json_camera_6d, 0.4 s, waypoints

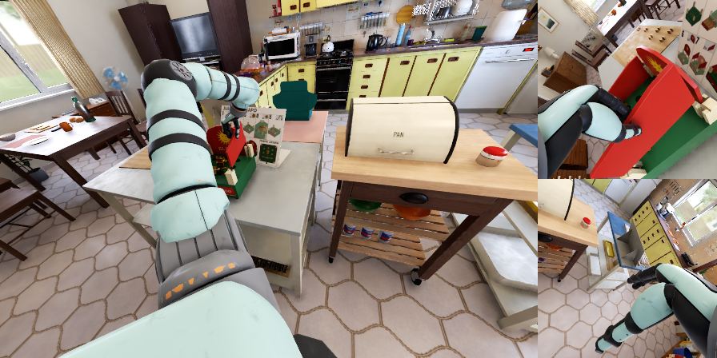R 399 12 -27, 12 76 63, 89 -37 27, 81, tips 13 -10 103, 18 89 104, 3 90 105. L -139 -176 732, 14 72 68, 95 9 -29, 3, tips 14 -32 105, 17 -48 105, 4 -47 105. Base. Head 64 36. Camera 573, -12 -76 -63
{"right": {"position": [0.399, 0.012, -0.027], "rotation": [-0.438, -0.530, 0.726, 0.891, -0.366, 0.270], "gripper": 0.081, "thumb": [0.013, -0.010, 0.103], "index": [0.018, 0.089, 0.104], "middle": [0.003, 0.090, 0.105]}, "left": {"position": [-0.139, -0.176, 0.732], "rotation": [0.269, -0.691, 0.671, 0.953, 0.091, -0.289], "gripper": 0.003, "thumb": [0.014, -0.032, 0.105], "index": [0.017, -0.048, 0.105], "middle": [0.004, -0.047, 0.105]}, "base": [0.000, 0.000, 0.000], "head": [1.118, 0.632]}

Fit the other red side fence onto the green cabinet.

{"right": {"position": [0.400, 0.012, -0.027], "rotation": [-0.438, -0.531, 0.725, 0.891, -0.366, 0.270], "gripper": 0.081, "thumb": [0.013, -0.010, 0.103], "index": [0.018, 0.089, 0.104], "middle": [0.003, 0.090, 0.105]}, "left": {"position": [-0.139, -0.173, 0.737], "rotation": [0.313, -0.696, 0.647, 0.938, 0.118, -0.326], "gripper": 0.000, "thumb": [0.014, -0.049, 0.098], "index": [0.017, -0.037, 0.101], "middle": [0.004, -0.041, 0.102]}, "base": [0.000, 0.000, 0.000], "head": [1.115, 0.632]}
